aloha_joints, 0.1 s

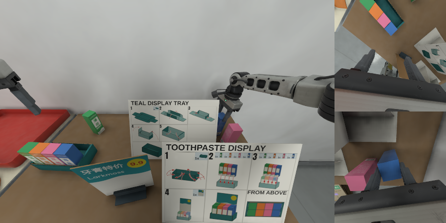R joints 93 35 -113 55 -71 73 93, 573 -295 944, -1 7 -100, 97 24 0, 46. L joints 124 82 -97 112 -75 113 -117, 333 387 1167, 1 0 -100, 51 -86 0, 75. Torso joints 471. Base. Head 0 40. Camera 125 0 1354, 77 0 -64, 0 -100 0
[2.170, 1.433, -1.688, 1.961, -1.305, 1.971, -2.033, 0.68, 1.615, 0.604, -1.972, 0.959, -1.247, 1.281, 1.625, 0.42, 0.471, 0.000, 0.000, 0.000, 0.000, 0.699]

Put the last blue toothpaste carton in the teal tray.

[2.170, 1.434, -1.688, 1.961, -1.305, 1.971, -2.034, 0.68, 1.627, 0.607, -1.970, 0.965, -1.244, 1.293, 1.627, 0.37, 0.471, 0.000, 0.000, 0.000, 0.001, 0.699]
